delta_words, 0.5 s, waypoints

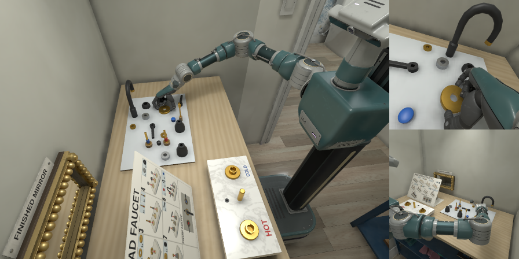R -175 703 787, -4 95 -31, -99 0 15, 38, tips 15 10 114, 15 83 115, 6 44 74, -10 40 66, -22 39 59. Base. Camera 717, -2 74 68, 100 2 0

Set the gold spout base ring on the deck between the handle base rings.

R down 6 tipleft 1 close 7t500505499i501494498m500500497r500500497l501500497 B500500500
